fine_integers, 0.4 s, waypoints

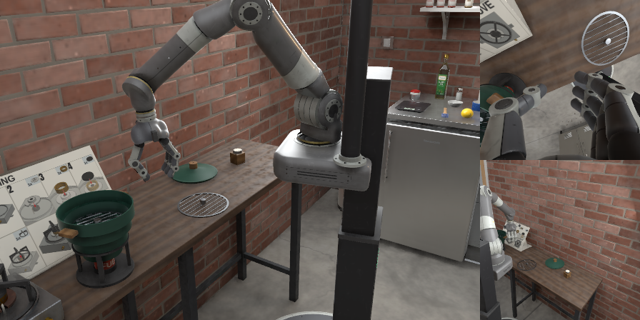R 529 205 222, -5 -6 -100, -66 -74 8, 48, tips 0 -37 176, 30 34 178, 0 34 178, -30 34 178. Camera -157 1295 762, 32 -87 -37, -94 -34 -2
52945,20488,22157,28666,-10947,-450,4813,0,-3729,17604,3034,3446,17795,0,3414,17820,-3034,3415,17813

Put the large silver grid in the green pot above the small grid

49965,7451,16912,26379,-15778,-682,4840,0,-3700,17603,3034,3411,17788,0,3425,17813,-3034,3426,17807
